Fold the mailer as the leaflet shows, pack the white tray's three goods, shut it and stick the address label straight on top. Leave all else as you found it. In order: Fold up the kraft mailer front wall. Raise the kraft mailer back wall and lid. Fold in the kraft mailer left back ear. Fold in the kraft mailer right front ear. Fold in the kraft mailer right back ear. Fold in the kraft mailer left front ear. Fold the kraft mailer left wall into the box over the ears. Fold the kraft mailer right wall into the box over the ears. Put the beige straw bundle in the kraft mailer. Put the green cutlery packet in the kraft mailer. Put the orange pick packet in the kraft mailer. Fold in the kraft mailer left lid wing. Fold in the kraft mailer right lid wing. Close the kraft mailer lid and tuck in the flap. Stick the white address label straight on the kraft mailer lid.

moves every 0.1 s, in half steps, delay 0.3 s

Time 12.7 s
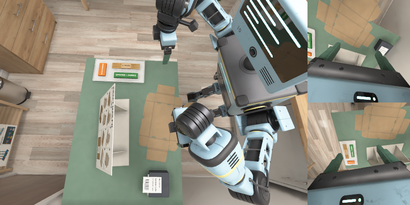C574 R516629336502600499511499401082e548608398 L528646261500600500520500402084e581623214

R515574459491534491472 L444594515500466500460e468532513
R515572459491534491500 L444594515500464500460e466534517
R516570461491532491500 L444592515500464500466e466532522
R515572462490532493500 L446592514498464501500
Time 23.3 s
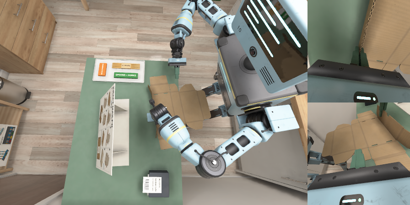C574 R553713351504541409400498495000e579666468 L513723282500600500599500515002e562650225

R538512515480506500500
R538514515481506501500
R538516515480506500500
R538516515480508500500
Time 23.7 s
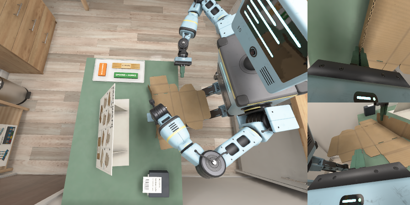C574 R561716355498526404400499502000e590669472 L513723282500600500599500515002e562650226

R531516512483508500500
R523520508486506501500
R521522505490504500500
R520522503493502500500
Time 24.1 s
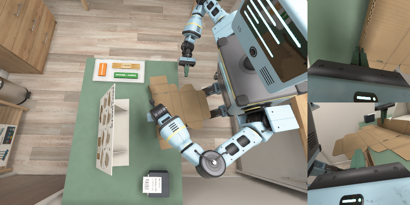C574 R569720358492512401400499508000e595670473 L513723282500600500599500515002e562650226

R518522502493502500500
R520532500493502500500
R523558498
R525576494
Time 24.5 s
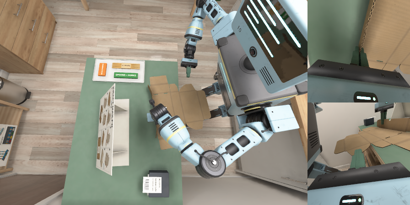C574 R574725359489505401401500511000e595674473 L513723282500600500599500515002e562650226

R517570493e526564484
R507552493500500500500e521550485
R502526496
hold
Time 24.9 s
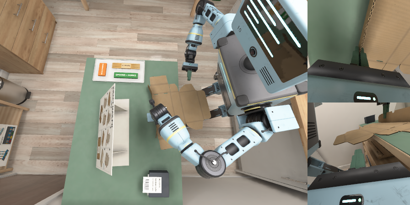C574 R578740358489503401401500511000e599687470 L513723282500600500599500515002e562650225

hold
R500500500 L500502500500500500532
hold
hold
hold
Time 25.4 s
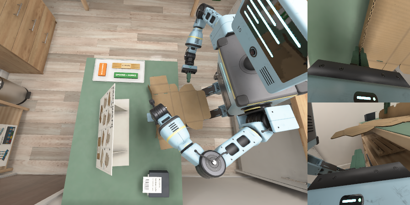C574 R578742357489503401401500511000e600690469 L513723282500600500599500515002e562650226

hold
hold
L500498500
L500466500
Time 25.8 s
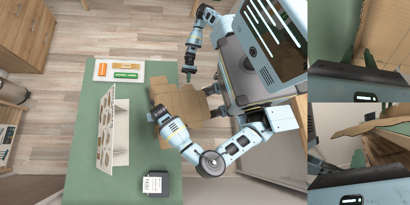C574 R578742357489504401401500511000e600690469 L513723282500600500599500515034e562650226

L500422500500500500496
L509428496511500502500
L523466488525500504500e539494445
L532494479534500503500
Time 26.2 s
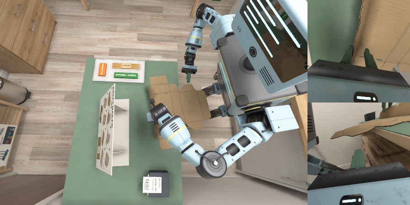C574 R578742357489504401401500511000e600690469 L513715282500600500599500515034e563646225

L533498481538500505500
L533502484538500505500
L528500485535500504470
L526504484535500504500
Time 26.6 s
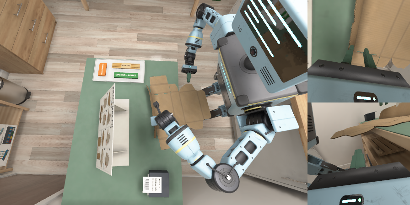C574 R578742357489504401401500511000e600690469 L520711279495596526599501515030e574648211

L521508485538500505500
L517514486538500505500
L512518486535500504500
L511522487535500504500
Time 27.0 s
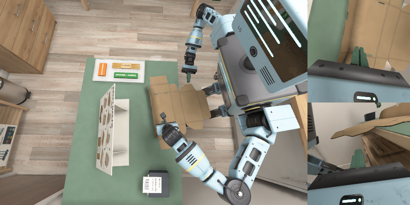C574 R578742357489504401401500511000e600690469 L525712276492587549599501515000e588656199

L509522486535500504500
L508526487536500506500
L505534494536500506500
L503544500535498504500
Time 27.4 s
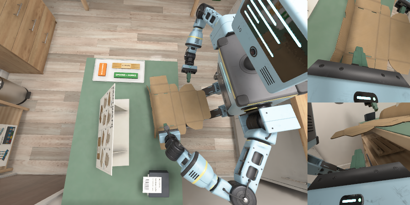C574 R578742357489504401401500511000e600690469 L528716272489568573599500515000e598665193

L501550504535498504500e509550506
L501550509525500504500
L500544510
R500500500 L500526507
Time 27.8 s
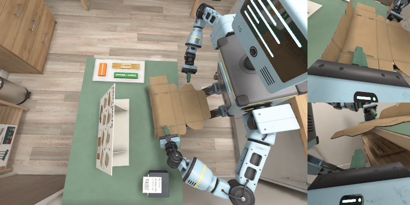C574 R578742357489504401401500511000e600690469 L528727272486546588599500515000e603676193

hold
hold
hold
R502498469 L501530502
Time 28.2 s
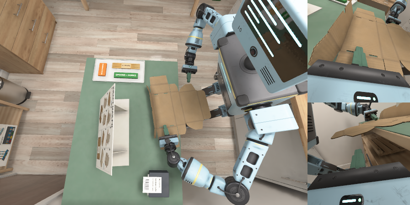C574 R578742358489504401401500511000e600690469 L528728274486542590599501515000e602680194

R506496437e516552478 L501536504
R507494424e526564471 L502538506
R508494425e523562466
R505496428e516560464
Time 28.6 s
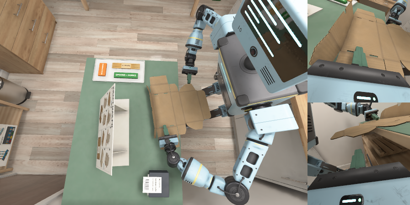C574 R579741351489503401401500511000e602696467 L527728274485541590599502516000e602680195

R504492433e509554464
R502470459500498500500e496522484 L506536505492502496500
R497444485500494500500e476486508
R484422499502486499500e442460519
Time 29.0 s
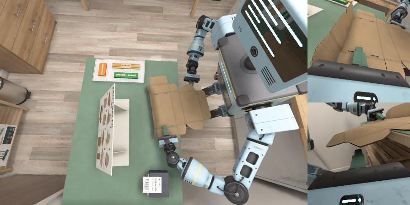C574 R581740335489503401401500511000e606709459 L527728274485541590599502516000e602681195

R473410497502480499500e417448518
R462412495502480499500e411444510
R457420494503482500500
R447426491503486500500
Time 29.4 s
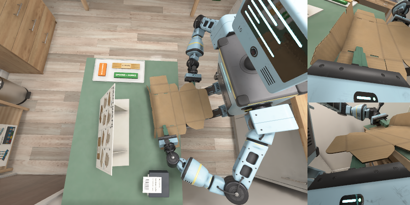C574 R578722333500504400400500500000e595703461 L527728274485541590599502515000e602681195

R436426490504488499500e428444493
R426430489507492500500e439450490
R417436488507498500500
R409450487507500500500
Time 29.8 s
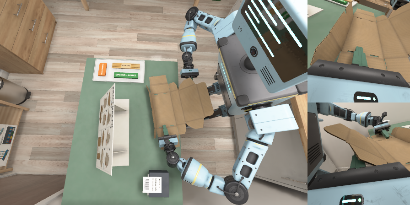C574 R567705331510508401401500490000e577690461 L527728274485541590599502515000e601681195

R403466486507500500500
R399488486507502500500
R401512485508506501500
R405538487510510500500
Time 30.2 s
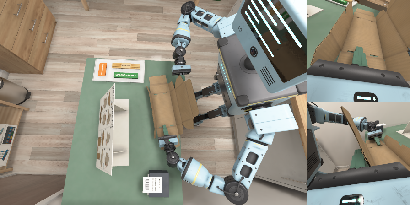C574 R548696328511514402401500489000e565681457 L527728274485541590599502515000e601681195

R413562489510510500500
R430568491508510501500
R451560493507508500500
R482532498
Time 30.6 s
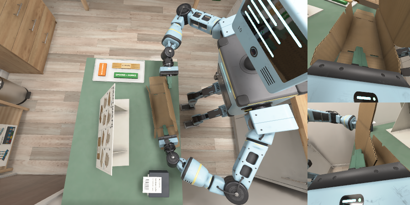C574 R529705325505520402400500495000e558682450 L527728274485541590599502515000e602681195

R517492503499498498500e504490509
R549470507494494499500e515486521
R573466509490490500500e528494529
R588482513489490498500
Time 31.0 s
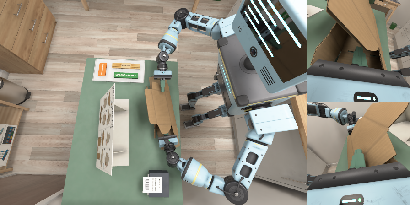C574 R527709325504522402400500496000e557684448 L527728274485541590599502515000e602681195

R592502515489492498500
R588524523489496498500
R577542531490498500500
R558548537492498499500
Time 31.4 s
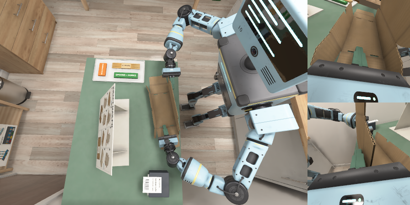C574 R545705328510514402401500490000e565686454 L527728274485541590599502515000e601681195

R532540538
R514528529497498500500
R502512513
hold
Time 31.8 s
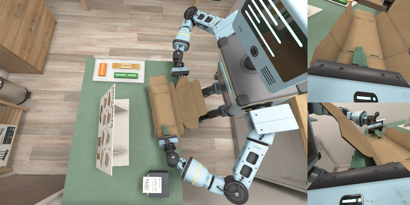C574 R559714337511508401401500489000e580692461 L527728274485541590599502515000e602681195

hold
hold
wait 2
R494504499
hold
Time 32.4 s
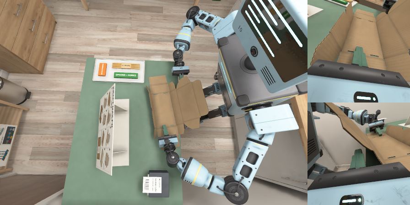C574 R559715338511507401401500489000e581692462 L527728274485541590599502515000e601681195

hold
R496500498
hold
R496502498500500500540
R497502500500500500540
R497502500500500500540
